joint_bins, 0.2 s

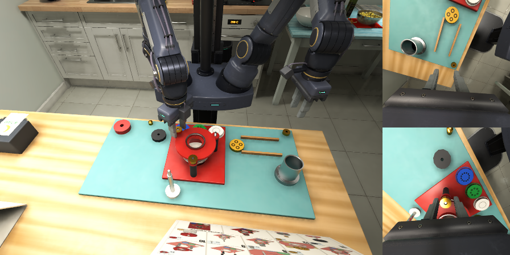R joints -42 36 -23 96 -6 58 147, 451 -55 978, 0 0 -100, -86 51 0, 37. L joints 27 6 22 104 -24 70 -74, 386 319 1043, 0 0 -100, -97 -24 0, 37. Torso joints 513. Base. Camera 912 59 1495, -67 -10 -73, -12 99 -3

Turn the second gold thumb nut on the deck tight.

142 125 148 128 114 130 53 86 128 128 128 128 128 128 128 86 128 128 128 128
